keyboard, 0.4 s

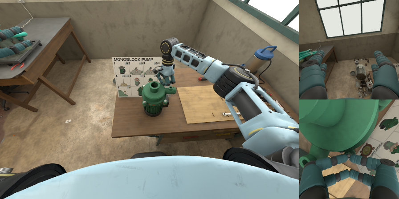R 95 479 414, 0 97 -23, -52 20 83, 3, tips 19 -10 109, 19 9 107, -19 6 107, -19 -6 107. L -456 148 320, -12 7 99, 98 14 11, 112, tips 19 66 131, 19 -66 131, -19 -66 131, -19 66 131. Base. Camera 675, 0 85 53, 100 0 0

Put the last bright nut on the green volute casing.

R> d2 s2 k2 e7 l3 x3 thumb 0 -3 2 index 0 5 3 middle 0 3 2 ring 0 -3 2
